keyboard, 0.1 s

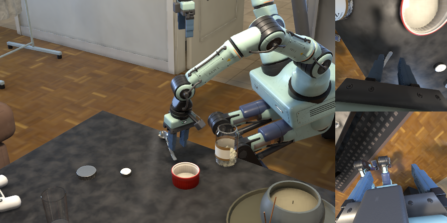R 56 619 1832, 0 100 0, -26 0 96, 94. L 12 857 1362, -9 99 12, -84 -1 -54, 34. Camera 931, -1 47 88, 100 2 0

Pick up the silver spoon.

L> a3 f7 w6 k1 e4 l1
